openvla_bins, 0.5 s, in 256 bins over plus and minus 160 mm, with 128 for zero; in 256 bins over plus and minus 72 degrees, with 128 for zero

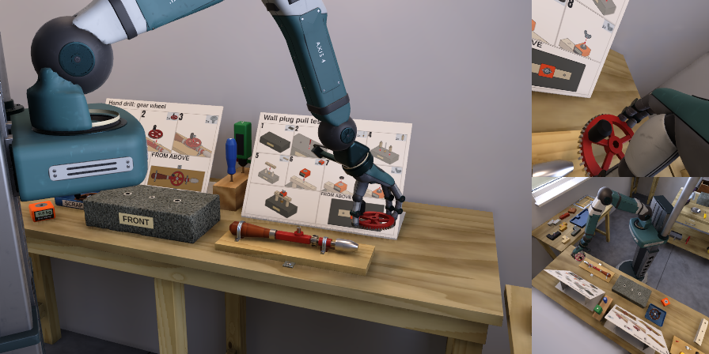R 237 87 1143, 1 95 32, 90 -14 41, 80, tips 15 0 125, 21 94 126, 4 95 125. Base. Camera 557, 0 -95 -32

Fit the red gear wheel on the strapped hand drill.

43 121 156 128 113 123 173 128 128 128 128 128 128 128 128 128 128 128 128
